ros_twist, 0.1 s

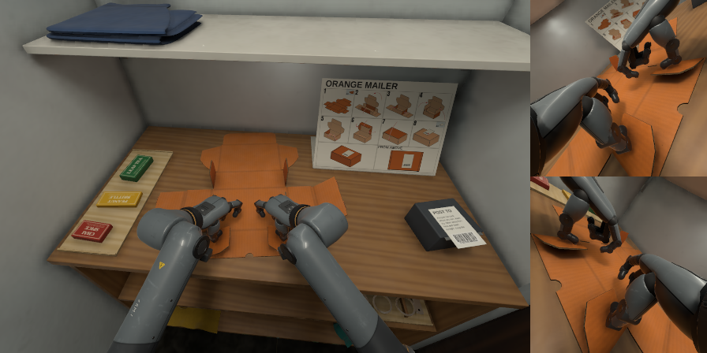R 502 -18 29, 19 15 -97, 80 55 24, 29, tips 18 15 108, 27 78 109, 6 44 75, -13 40 67. L 499 106 31, 21 -13 -97, -83 50 -25, 29, tips 18 -15 108, 27 -78 109, 6 -44 75, -13 -40 67. Base. Head 0 46. Camera 130 0 598, 70 0 -72, 0 -100 0

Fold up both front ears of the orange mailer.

right_twist: {linear: {x: 0.000, y: 0.003, z: -0.029}, angular: {x: -0.04, y: 0.06, z: -0.14}}
right_gripper: {position: 0.029}
right_thumb: {thumb_x: 0.000, thumb_y: 0.000, thumb_z: 0.000}
right_index: {index_x: 0.000, index_y: 0.000, index_z: 0.000}
right_middle: {middle_x: 0.000, middle_y: 0.000, middle_z: 0.000}
right_ring: {ring_x: 0.000, ring_y: 0.000, ring_z: 0.000}
left_twist: {linear: {x: 0.003, y: 0.001, z: -0.030}, angular: {x: 0.04, y: 0.06, z: 0.11}}
left_gripper: {position: 0.030}
left_thumb: {thumb_x: 0.000, thumb_y: 0.000, thumb_z: 0.000}
left_index: {index_x: 0.000, index_y: 0.000, index_z: 0.000}
left_middle: {middle_x: 0.000, middle_y: 0.000, middle_z: 0.000}
left_ring: {ring_x: 0.000, ring_y: 0.000, ring_z: 0.000}
cmd_vel: {linear: {x: 0.000, y: 0.000}, angular: {z: 0.00}}
head: {pan: 0.00, tilt: 0.00}
